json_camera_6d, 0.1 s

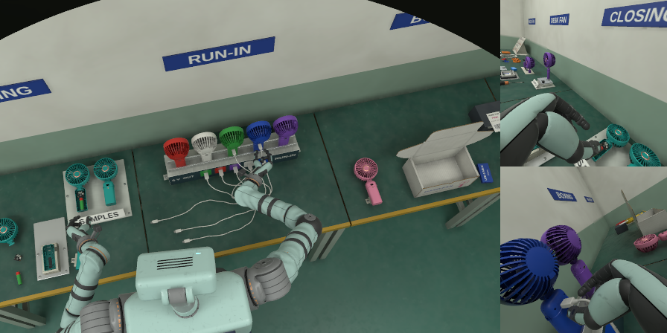R 42 -56 1919, -19 -79 58, 98 -17 9, 9, tips 12 24 104, 13 56 105, 5 37 59. L -565 176 1679, 5 -50 86, 100 7 -2, 11, tips 13 -23 104, 13 -56 106, 5 -36 62. Base. Camera 1894, 2 -41 -91
{"right": {"position": [0.042, -0.056, 1.919], "rotation": [-0.026, -0.583, -0.812, 0.981, -0.171, 0.092], "gripper": 0.009, "thumb": [0.012, 0.024, 0.104], "index": [0.013, 0.056, 0.105], "middle": [0.005, 0.037, 0.059]}, "left": {"position": [-0.565, 0.176, 1.679], "rotation": [0.051, -0.860, -0.507, 0.997, 0.072, -0.021], "gripper": 0.011, "thumb": [0.013, -0.023, 0.104], "index": [0.013, -0.056, 0.106], "middle": [0.005, -0.036, 0.062]}, "base": [0.000, 0.000, 0.000]}

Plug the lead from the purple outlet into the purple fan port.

{"right": {"position": [0.043, -0.055, 1.916], "rotation": [-0.025, -0.583, -0.812, 0.981, -0.171, 0.093], "gripper": 0.011, "thumb": [0.012, 0.023, 0.104], "index": [0.012, 0.057, 0.105], "middle": [0.005, 0.037, 0.061]}, "left": {"position": [-0.565, 0.176, 1.679], "rotation": [0.051, -0.860, -0.507, 0.997, 0.072, -0.022], "gripper": 0.011, "thumb": [0.013, -0.023, 0.105], "index": [0.013, -0.056, 0.105], "middle": [0.005, -0.037, 0.063]}, "base": [0.000, 0.000, 0.000]}
